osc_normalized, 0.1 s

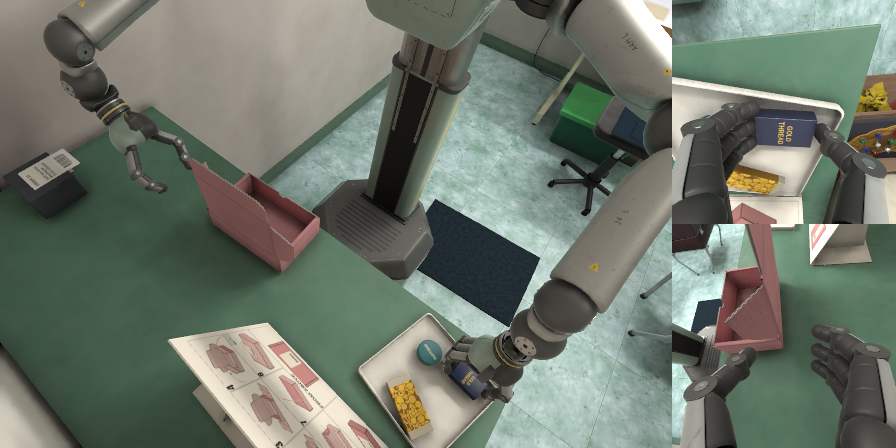R 656 -211 944, -7 73 -68, 100 4 -5, 61, tips 0 -40 145, 23 38 146, 0 38 146, -23 39 146. L 552 528 805, 13 -2 -99, 16 99 0, 63, tips 0 42 145, 23 -35 146, 0 -38 147, -23 -38 146. Base. Camera 867 364 1577, -46 -30 -84, -63 78 7

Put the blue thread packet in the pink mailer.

[0.000, 0.000, 0.000, 0.000, 0.000, 0.000, 0.04, 0.000, 0.000, 0.000, 0.000, 0.000, 0.000, 0.000, 0.000, 0.000, 0.000, 0.000, 0.000, 0.001, 0.000, 0.002, 0.000, 0.000, 0.000, 0.27, 0.000, 0.000, 0.000, 0.000, 0.000, 0.000, 0.000, 0.000, 0.000, 0.000, 0.000, 0.000, 0.000, 0.000, 0.000]
